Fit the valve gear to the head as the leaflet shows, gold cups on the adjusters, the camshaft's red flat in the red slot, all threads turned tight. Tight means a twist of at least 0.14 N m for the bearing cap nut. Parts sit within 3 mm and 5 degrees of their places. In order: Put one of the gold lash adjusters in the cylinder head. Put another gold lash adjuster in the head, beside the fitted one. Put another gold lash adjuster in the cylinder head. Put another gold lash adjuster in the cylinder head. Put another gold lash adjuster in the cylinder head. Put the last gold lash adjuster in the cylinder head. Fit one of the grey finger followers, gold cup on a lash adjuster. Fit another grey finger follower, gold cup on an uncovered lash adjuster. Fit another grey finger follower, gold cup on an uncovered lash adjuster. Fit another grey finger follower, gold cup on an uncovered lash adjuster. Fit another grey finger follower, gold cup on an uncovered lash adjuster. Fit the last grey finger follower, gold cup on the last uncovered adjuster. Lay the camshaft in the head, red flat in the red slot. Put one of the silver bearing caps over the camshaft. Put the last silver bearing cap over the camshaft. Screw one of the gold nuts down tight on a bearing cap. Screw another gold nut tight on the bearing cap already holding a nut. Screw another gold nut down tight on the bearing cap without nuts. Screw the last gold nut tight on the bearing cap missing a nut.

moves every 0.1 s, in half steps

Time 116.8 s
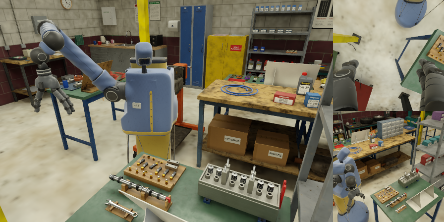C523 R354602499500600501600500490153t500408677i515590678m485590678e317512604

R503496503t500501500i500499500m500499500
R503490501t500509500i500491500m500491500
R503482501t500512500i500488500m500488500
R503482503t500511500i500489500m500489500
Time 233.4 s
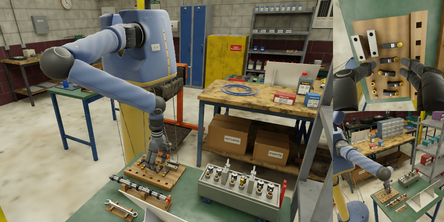C523 R484678485501600501440501420061t500458677i515541678m485541678e398534451

R498522501500496500500
R501522502
R500518504
R497510503
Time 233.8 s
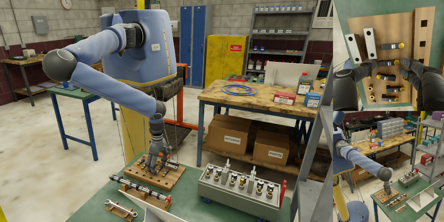C523 R484682485500600501441501419061t500458677i515541678m485541678e400535450

Rt500504500i500496500m500495500
Rt500505500i500495500
Rt500505500
Rt500505500i500495500m500495500
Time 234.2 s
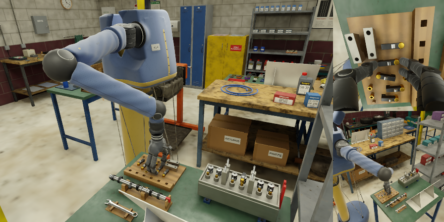C523 R484682485500600500441500419055t500461677i515537678m485539678e401536450

Rt500505500
Rt500501500i500500501m500495500
Rt500502499i500498500m500499500
Rt500505499i500495500m500498500
Rt500508498i500493499m500497499
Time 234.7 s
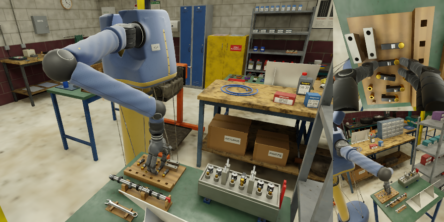C523 R484682485500600500441500419052t500462677i515537678m485537678e400536450

hold
Rt500508498m500496499
Rt500507499i500492499m500496500
Rm500497500
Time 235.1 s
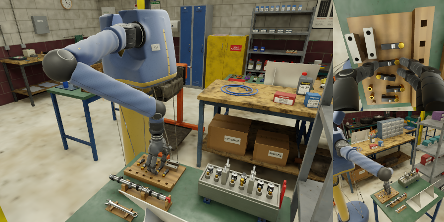C523 R484682485500600500441500419049t500464676i515537678m485533677e401536450

hold
hold
R501490502
R503474501
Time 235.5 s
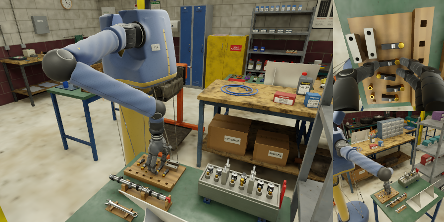C523 R484681484501600500441501419048t500465676i515538678m485532677e400535451

R514452496t500507499i500489498m500499500
R528436489
R553438476
R572450465501502502500e551480485
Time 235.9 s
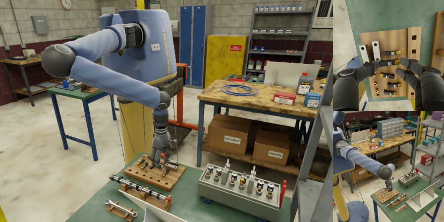C523 R492670480501600501441501419047t500465677i515538678m485531677e401531450

R585456456e565480483
R589458454498502501500e570480485
R589458454e569482488
R589456454e570480490
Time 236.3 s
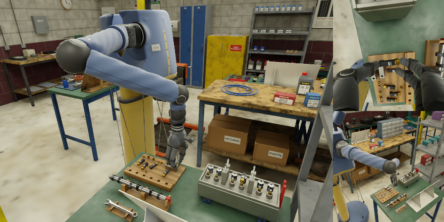C523 R511661470500600501440501420047t500465677i515538678m485531677e416527447

R587458455500502500500e566482491
R587460455e569484492
R588458453e569484492
R589458454497502499500e569484497
